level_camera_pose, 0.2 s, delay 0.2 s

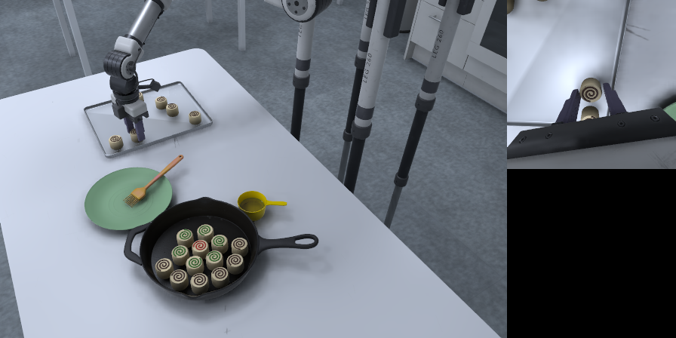R -348 810 1028, 0 100 0, 71 0 -70, 43. Base. Camera 1590, 0 68 73, 100 0 0
R413702507500600500571500430043 B500500500

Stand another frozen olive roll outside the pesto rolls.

R413702507500600500571500430037
